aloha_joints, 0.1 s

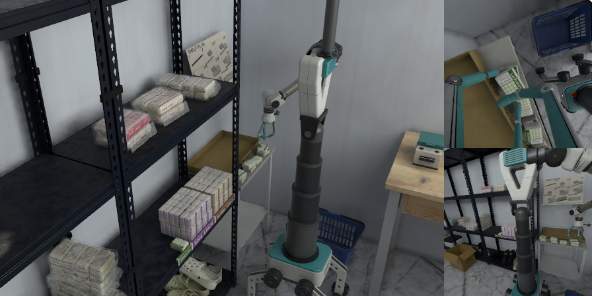R joints 25 65 -71 101 53 -57 -86, 383 -417 752, 0 0 -100, -63 77 0, 83, tips 0 -54 200, -31 -18 157, -47 27 200. Torso joints 534. Base. Camera -538 1919 2117, 40 -77 -49, -89 -46 0
[0.437, 1.141, -1.238, 1.771, 0.930, -0.989, -1.509, 0.47, 0.000, -0.054, 0.200, -0.031, -0.018, 0.157, -0.047, 0.027, 0.200, 0.534, 0.000, 0.000, 0.000]

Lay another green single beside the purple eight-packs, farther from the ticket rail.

[0.434, 1.121, -1.242, 1.744, 0.923, -0.979, -1.513, 0.47, 0.000, -0.054, 0.200, -0.031, -0.017, 0.157, -0.047, 0.027, 0.200, 0.534, 0.000, 0.000, 0.000]
